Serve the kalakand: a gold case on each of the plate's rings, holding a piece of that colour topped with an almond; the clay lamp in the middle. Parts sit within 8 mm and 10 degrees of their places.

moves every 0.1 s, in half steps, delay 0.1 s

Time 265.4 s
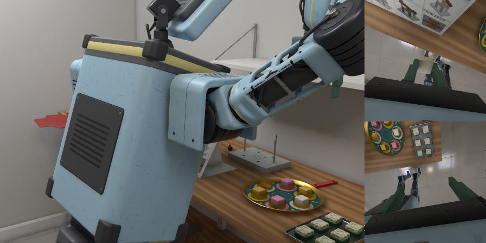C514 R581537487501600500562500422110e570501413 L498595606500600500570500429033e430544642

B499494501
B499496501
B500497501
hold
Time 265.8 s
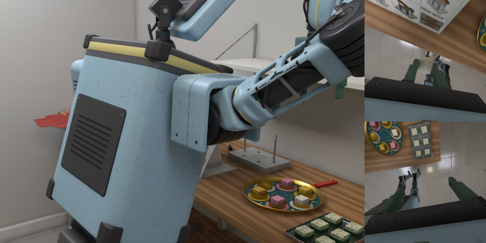C514 R582537486501600500563500422110e571501411 L499594604500600500570500429033e431544640

hold
hold
hold
hold
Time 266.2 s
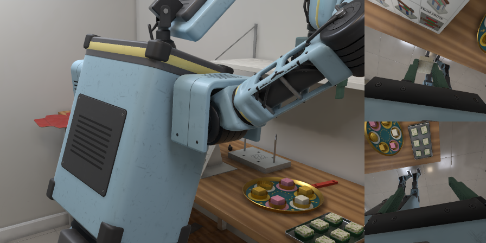C514 R582537486501600500563500422110e571501411 L499595604500600500570500429033e431544640

hold
L516506497
L536514493500502500500
L568526486500504500500
L594536482500506500500
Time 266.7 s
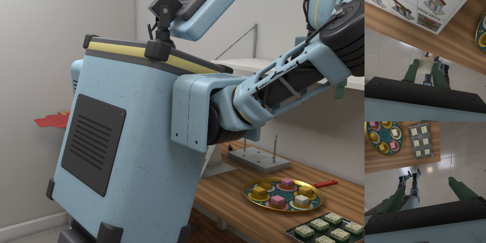C514 R582537486501600500563500422110e571501411 L504597603500600500569500428033e440546641

L610544478500506500500
L617548476501508498500
L617548475501508498500e615518474
L619548475501506498500e612518464
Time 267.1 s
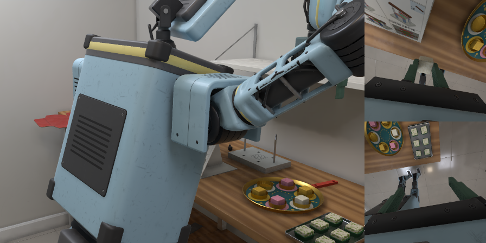C514 R582537486501600500563500422110e571501411 L529607598499600500566500424033e466551638

L621548476501506498500e608522457
L619548475498508499500
L619548475498508499500
L619546477501508498500
